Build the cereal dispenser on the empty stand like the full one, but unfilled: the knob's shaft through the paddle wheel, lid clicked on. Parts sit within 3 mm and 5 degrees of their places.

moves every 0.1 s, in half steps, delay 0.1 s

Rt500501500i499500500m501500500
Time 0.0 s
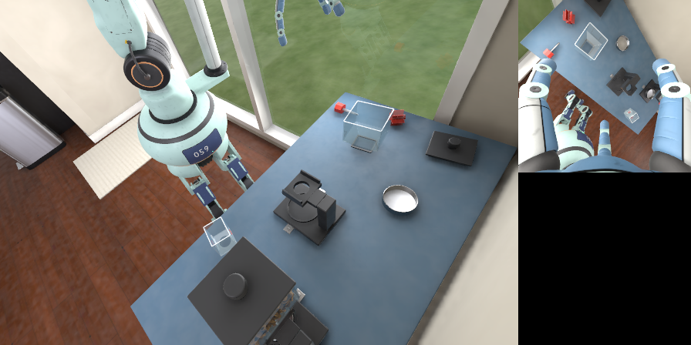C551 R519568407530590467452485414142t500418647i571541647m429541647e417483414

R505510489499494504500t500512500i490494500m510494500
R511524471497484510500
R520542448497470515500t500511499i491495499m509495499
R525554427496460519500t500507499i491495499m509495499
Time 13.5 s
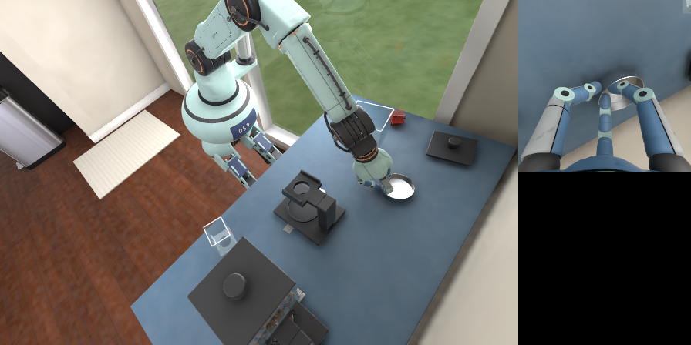C551 R553666352537593492590462479011t500485647i511507647m490507647e487549407

Ri496497500m506496499
Ri496497500
Ri495497500
Rt500503499i497498498m503497498
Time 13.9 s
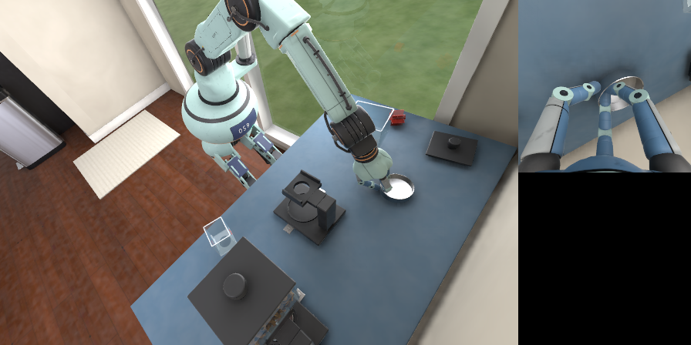C551 R553666352537593492590462479005t500485647i508505648m494504648e487549407

Rt500506497i493496495m507495495
Rt500509496i490494492m511493492
Rt500509496i489494493m512493492
Rt500509496
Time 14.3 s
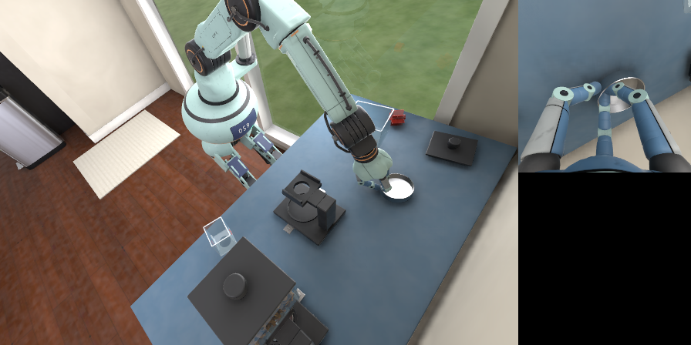C551 R553666352537593492590462479002t500486646i507503646m495503646e487549407

hold
hold
R500476500i490495494m510494493
R498452503t500507497i491495495m510495494
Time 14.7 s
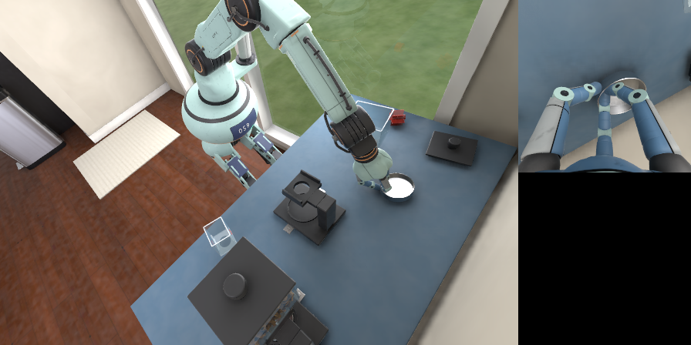C551 R553666352537593492590462479001t500486646i507503646m495503646e487549407

R485442511i491496495m509495494
R469444522500504500500m509495495
R442444540500508500500i492496495
R417444554502512501500
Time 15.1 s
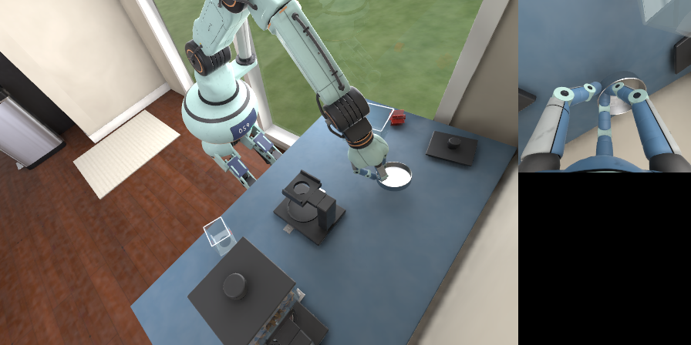C551 R548654355537593491590462477002t500486646i507503646m495503646e483541412

R403450561502516501500t500506497m509495495
R397460562502520501500
R393470561502522501500
R392478556503522502500
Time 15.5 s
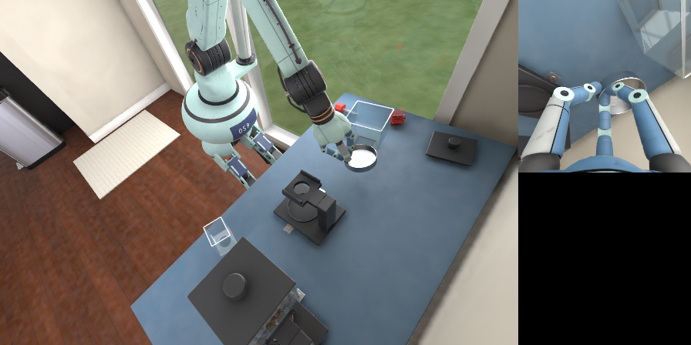C551 R527643368536592487586462465002t500486646i507503646m495503647e471524425

R387488550502524504500
R382498542502526504500m508495495
R380512528504524505500
R381528512505522506500
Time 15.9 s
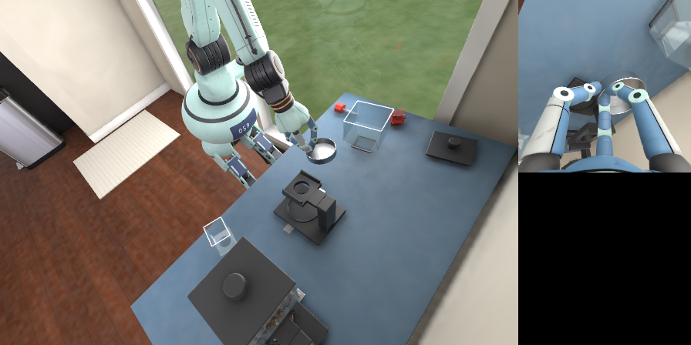C551 R503641378532593482579463450002t500486646i507503646m495503647e459514437

R393548481504522505500
R411560452504520505500
R444564426504518505500
R477560408502514504500
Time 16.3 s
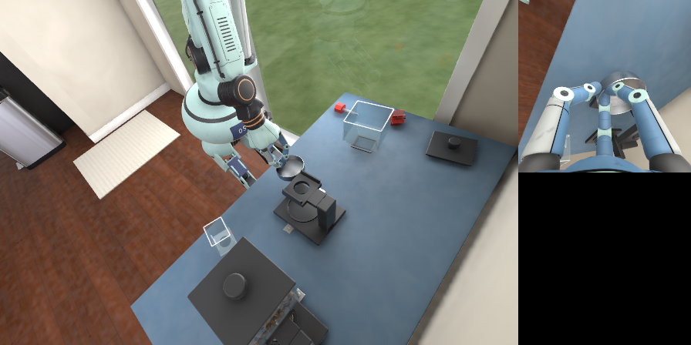C551 R482651372526595480571468438002t500486646i507503646m495502646e456515431

R510538416499510502500
R533518433
R540504450
R535500464
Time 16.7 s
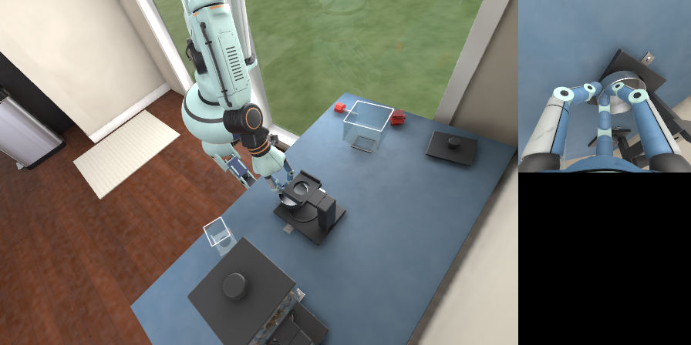C551 R485658356524595479568469433002t500486646i507503646m495502647e459524416

R521498478
hold
hold
hold
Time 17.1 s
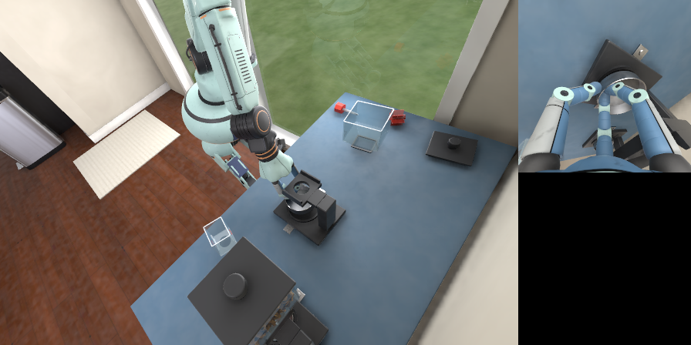C551 R488658352524595479568468434002t500486646i507503646m495502647e461526414

hold
R503506492500502500500
R506512487503502500500
R505514489501502498500
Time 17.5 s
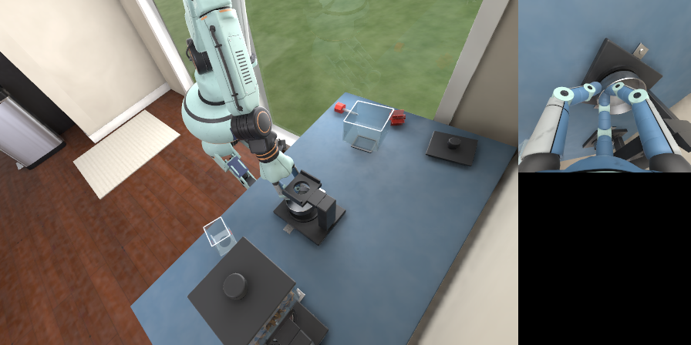C551 R489659351524595479567469433002t500486646i507503646m495502647e461527414

R503514495
hold
R500500500500500500500
hold
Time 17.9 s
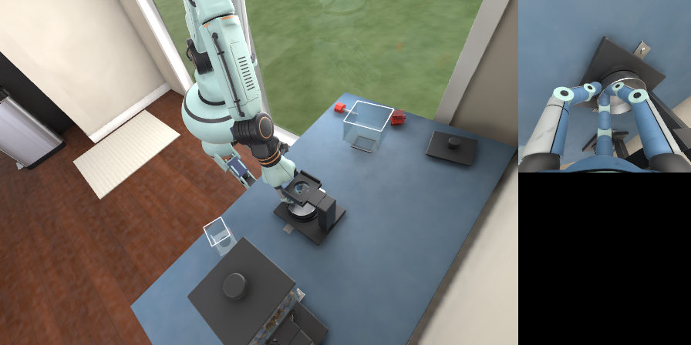C551 R489661350524595479566468432002t500486646i507503646m495502647e462529411

hold
hold
R500500500t500505497i494497496m507497495
Rt500501499i500501498m500501498
Rt500497500i507505500m492505500
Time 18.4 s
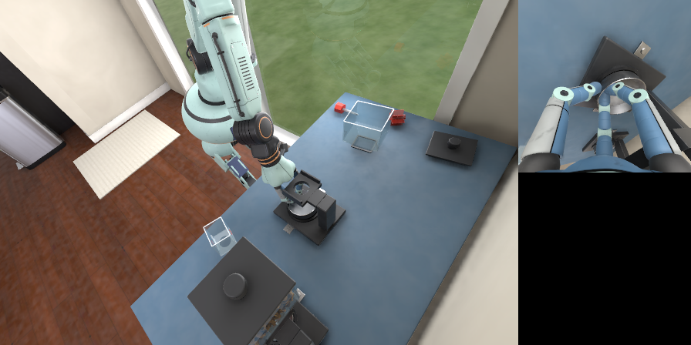C551 R489661350524595479567469432002t500486646i507503646m495503646e462529411

Rt500496501i509506501m489506501
Rt500496501m490505501
Rt500496501
Rt500498500
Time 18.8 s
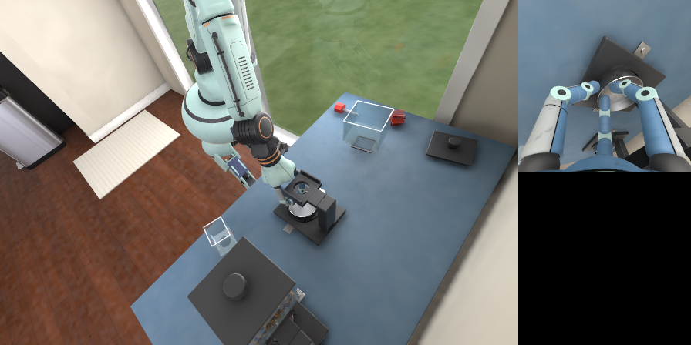C551 R489661350524595479567468432019t500482647i515509647m486509647e462529411

Rm499500500
Rt500501500
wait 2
R494478505
R485452511t500494500i505502500m495503500
R463432511501504498500t500482500i516509500m484509500
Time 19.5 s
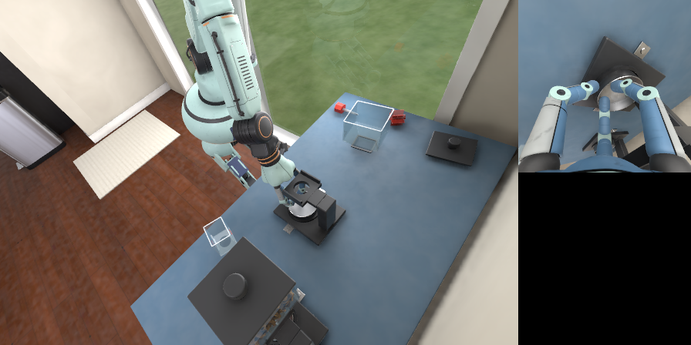C551 R489660350524595479567468432021t500482647i516509647m484509647e462528413

R442422506502508497500t500471500i530518499m474515500
R423424492503512495500t500476500i525516499
R415434474503514492500i514509499
R411446456503516492500
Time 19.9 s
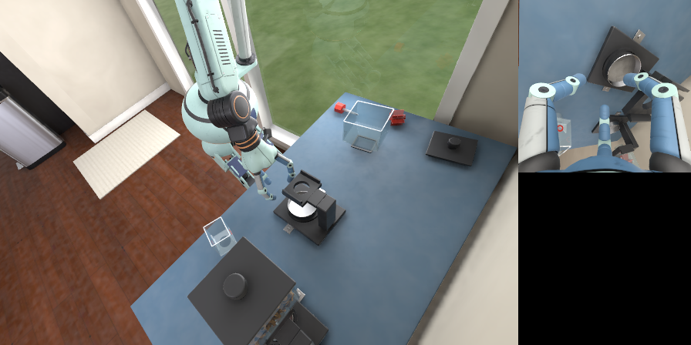C551 R477644351525594479562467429071t500456647i539522647m463521647e454519423

R406460446505516493500
R405472440507516493500
R403480436507516493500i499499501
R406490436507514493500
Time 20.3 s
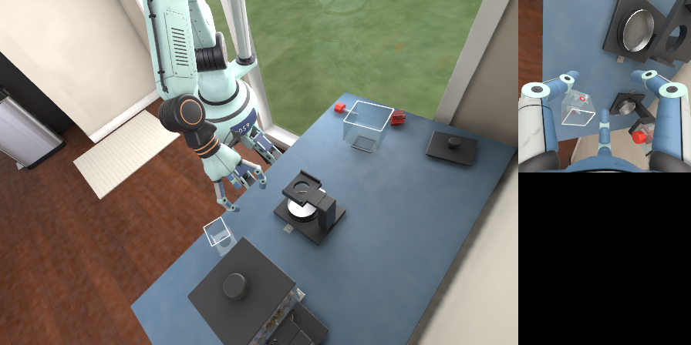C551 R457634340529593479551466421082t500452647i543525646m458524647e446519420

R409496438506512495500
R424502449504508498500
R446504462503504500500
R472504480500502500500
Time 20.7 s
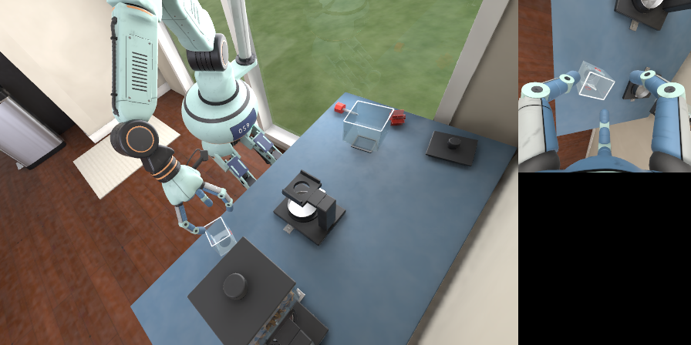C551 R438633327531593481542468415081t500452647i542524647m458524647e438525410

R492502494
hold
hold
hold
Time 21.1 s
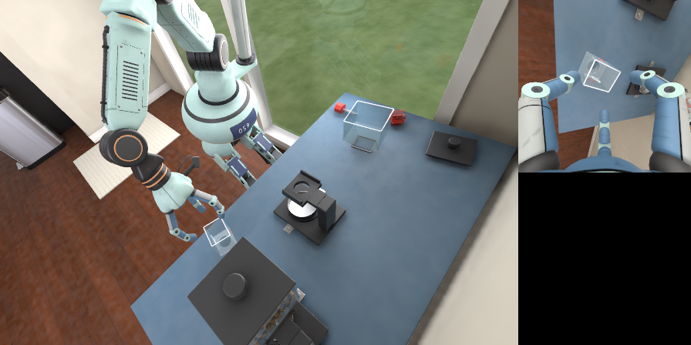C551 R435634325531593481542468415081t500452647i542524647m458524647e436527408

R505526496
R509554491500502500500
R510564493
R509560494t500499500
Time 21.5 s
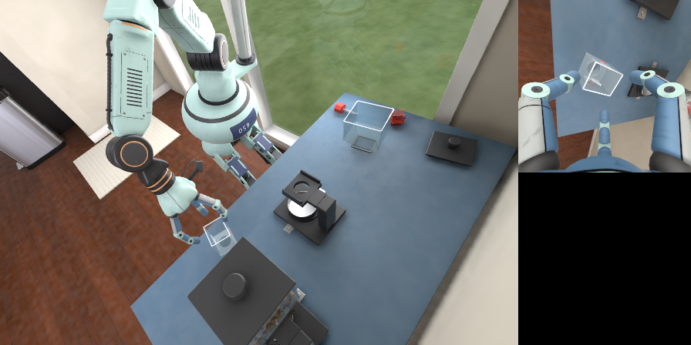C551 R436639324531593481541468415081t500452647i542524647m458524647e436529405

R508548496
R505534496t500505500i496498500m504498500
R503520500
Ri496498500m504498500
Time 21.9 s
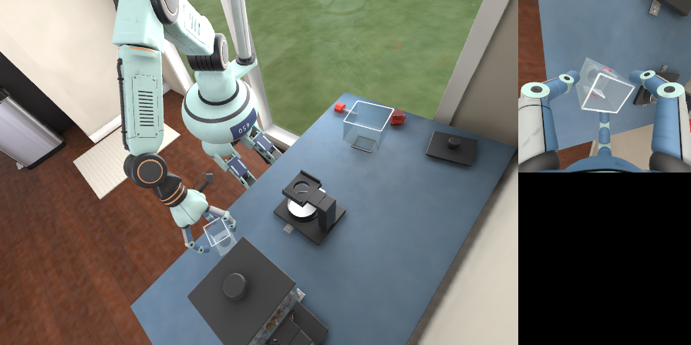C551 R437650323531593481541469414080t500452647i542524647m458524647e436534400

R500502500t500505500i495497500m504498500
Rt500506500m504498500
Ri495497500m504498500
Rt500506500i495497500m504497500
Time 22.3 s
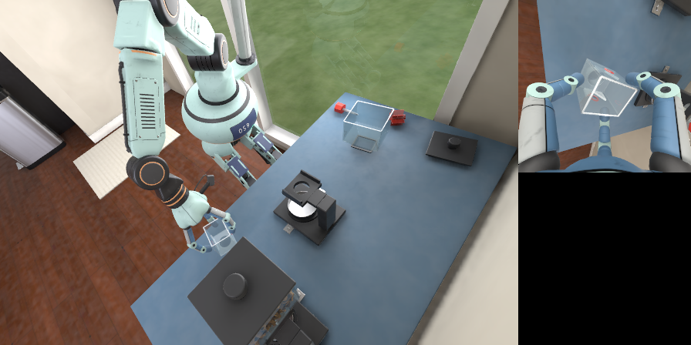C551 R437651323531593481541468414068t500459647i537521647m463521647e436534399

Rt500501500i495497500m504497500
Rt500504499i495497499m504498499
Rt500508498i490495497m510495498
Rt500513496i485492495m515492496
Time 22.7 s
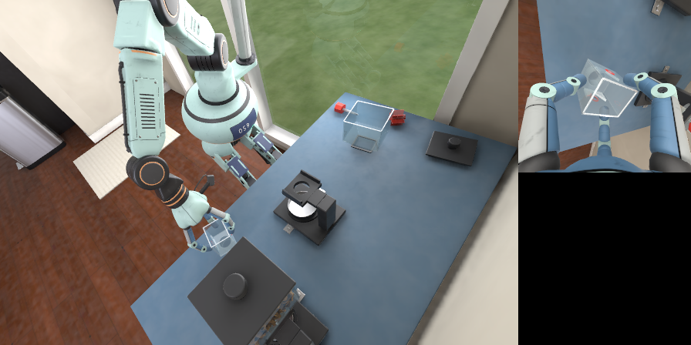C551 R437651323531593481541468414063t500461647i534519647m464520647e436534399

Rm515492496
Rm515492496
hold
hold
